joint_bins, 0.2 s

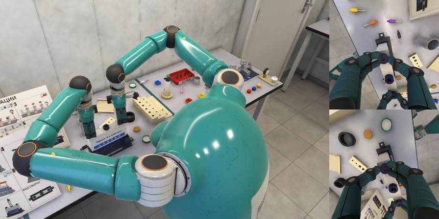R joints 108 44 -86 107 100 -78 -60, 405 -36 169, 0 0 -100, -80 60 0, 14, tips 0 -15 145, 12 14 146, -12 16 146. L joints 90 48 -66 101 -90 95 36, 453 96 169, 0 1 -100, 80 -60 -1, 15, tips 0 17 145, 12 -16 146, -12 -16 146. Torso joints 473. Base. Camera -146 509 924, 38 -63 -67, -84 -55 4

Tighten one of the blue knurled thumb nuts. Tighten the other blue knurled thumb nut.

128 128 128 128 128 128 143 1 128 128 128 128 128 128 128 128 128 128 127 128 126 129 129 113 1 128 128 128 128 128 128 128 128 128 128 128 128 128
